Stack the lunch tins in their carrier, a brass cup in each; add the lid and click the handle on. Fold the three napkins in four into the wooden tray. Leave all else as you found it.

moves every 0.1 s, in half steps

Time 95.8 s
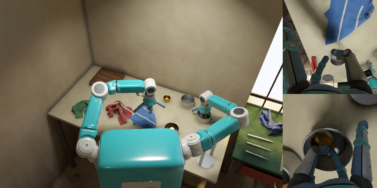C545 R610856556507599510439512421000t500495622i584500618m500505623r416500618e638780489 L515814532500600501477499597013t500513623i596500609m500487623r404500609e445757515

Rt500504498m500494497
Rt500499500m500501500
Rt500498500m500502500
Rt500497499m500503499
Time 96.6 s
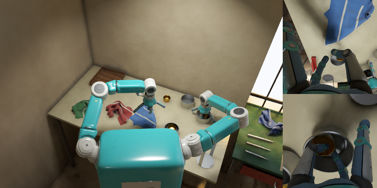C545 R610856556507599509439512421010t500488622i587500616m500512622r413500616e638780489 L515814532500600501477499597013t500513623i596500609m500487623r404500609e445757515

Ri508500494m500504501r492500494
R500498500
R500498500500498498500i505500495r495500495
R500498500i503500497r497500497
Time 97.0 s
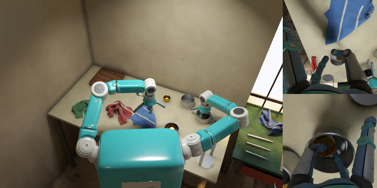C545 R610856556507599509440512421015t500487623i593500611m500515623r407500611e638780489 L515814532500600501477499597013t500513623i596500609m500487623r404500609e445757515

Ri503500497r497500497
R502498500m500500501
Rm500499500
hold
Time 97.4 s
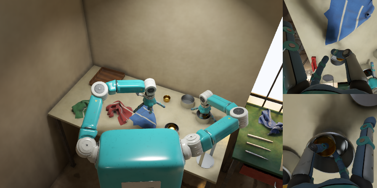C545 R610856556508599509440512421015t500487623i592500612m500516624r408500612e638780489 L515814532500600501477499597013t500513623i596500609m500487623r404500609e445757515

Rm500498500
Rm500498500
Rm500498499
Rm500497499
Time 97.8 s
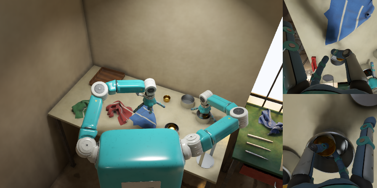C545 R610856556508599509440512421014t500487623i592500612m500515624r408500612e638780489 L515814532500600501477499597013t500513623i596500609m500487623r404500609e445757515

hold
Rm500497499
hold
R500490500
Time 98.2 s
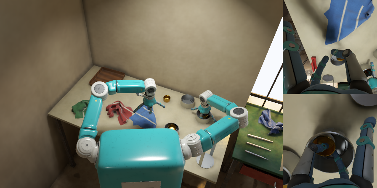C545 R610856556508599509440512421013t500487623i592500612m500514624r408500612e638780489 L515814532500600501477499597013t500513623i596500609m500487623r404500609e445757515

R500480498
R500466498m500498499
R500456498m500500499
R498452500m500501500
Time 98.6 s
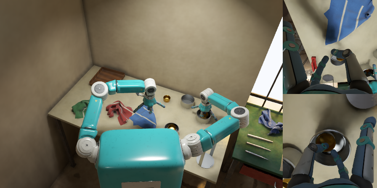C545 R610850556508599510440512421011t500487623i592500612m500512623r408500612e638778488 L515814532500600501477499597013t500513623i596500609m500487623r404500609e445757515

R498452500500502500500
R500452498
R500454498
R500464498
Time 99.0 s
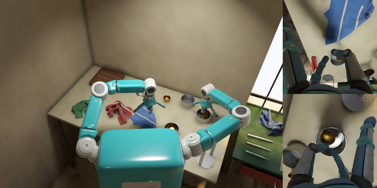C545 R610840556508599510440512421012t500487623i592500612m500513623r408500612e638774487 L515814532500600501477499597013t500513623i596500609m500487623r404500609e445757515

R500478498
R500488500
hold
hold
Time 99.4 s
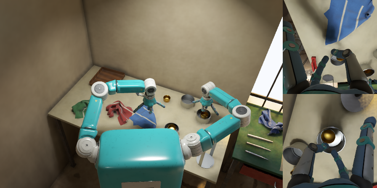C545 R610837557508599509440512421012t500487623i592500612m500513623r408500612e638774487 L515814532500600501477499597013t500513623i596500609m500487623r404500609e445757515

hold
hold
R484496507502494500500t500495500m500504500
R467494517502486500500t500493500m500507500
R450492529500480500500
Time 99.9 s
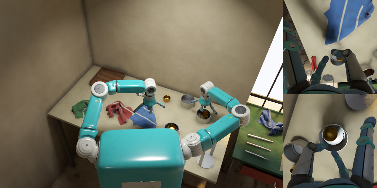C545 R607837558507599511444513418019t500483623i592500612m500516623r408500612e637774489 L515814532500600501477499597013t500513623i596500609m500487623r404500609e445757515

R438492537500476500500
R431490541500472500500
R424490544500470500500
R422490545500468500500e447506560
